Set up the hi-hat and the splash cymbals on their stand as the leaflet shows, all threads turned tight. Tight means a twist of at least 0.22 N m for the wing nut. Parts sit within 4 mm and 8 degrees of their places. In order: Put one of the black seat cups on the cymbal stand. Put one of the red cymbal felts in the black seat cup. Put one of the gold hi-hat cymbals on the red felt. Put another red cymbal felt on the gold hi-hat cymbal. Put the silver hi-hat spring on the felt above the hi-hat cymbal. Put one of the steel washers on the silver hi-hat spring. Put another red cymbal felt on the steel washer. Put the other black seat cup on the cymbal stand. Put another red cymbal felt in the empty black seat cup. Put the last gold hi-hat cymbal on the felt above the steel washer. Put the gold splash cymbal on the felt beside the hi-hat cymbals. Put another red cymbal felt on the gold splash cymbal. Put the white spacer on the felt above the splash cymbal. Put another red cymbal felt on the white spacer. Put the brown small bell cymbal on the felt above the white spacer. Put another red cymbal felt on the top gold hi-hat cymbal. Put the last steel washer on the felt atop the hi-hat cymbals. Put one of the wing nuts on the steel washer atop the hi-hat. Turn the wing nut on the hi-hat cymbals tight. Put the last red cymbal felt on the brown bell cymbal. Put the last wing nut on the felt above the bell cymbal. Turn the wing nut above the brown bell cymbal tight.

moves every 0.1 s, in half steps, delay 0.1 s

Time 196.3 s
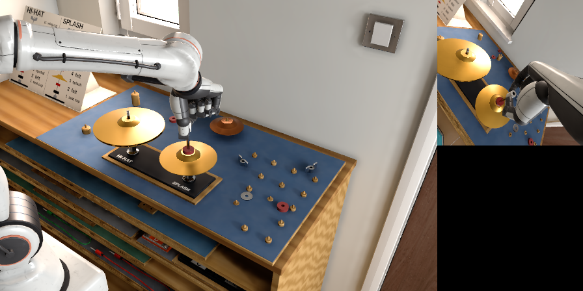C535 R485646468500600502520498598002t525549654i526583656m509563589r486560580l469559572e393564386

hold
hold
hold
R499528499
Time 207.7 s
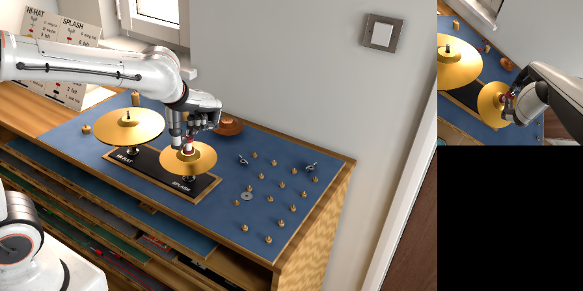C535 R485653468502600502548497588011t525543654i525588656m509563591r486560582l469558574e387565382

R501496499t500499500i500501500
Rt500499500i500502500
R500492500t500498500i500502500
R501470504t500497500i500502500
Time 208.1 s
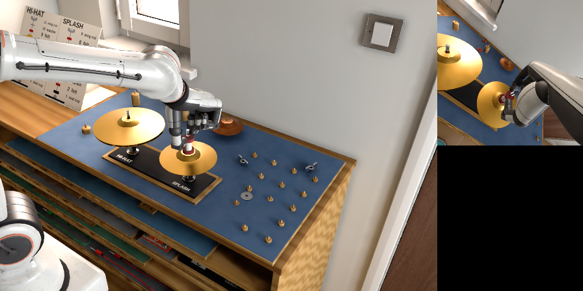C535 R485652468502600502548497588013t525542654i525590656m509563591r486560582l469558574e387565382

R503448511t500496500i500503500
R511442528m500500502r500499501l500500501
R519446545i499503500m500499507r500497504l501497504
R521456550m500498510r500496505l501497505
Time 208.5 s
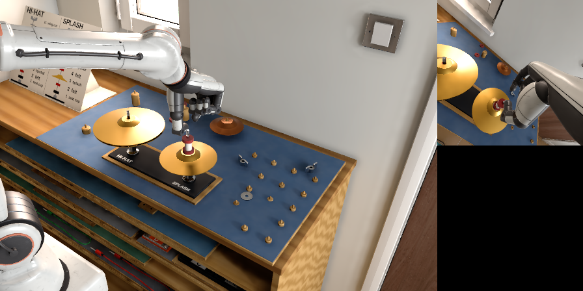C535 R486642472502600502548497588019t524538654i525593656m509563592r486559582l469558575e388565382

R515464541m500499510r500499508l501497505
R508480523t500501500m499500507r500500506l500500502
Rr500501505l500500502
Rm500500502r500500503l501500503
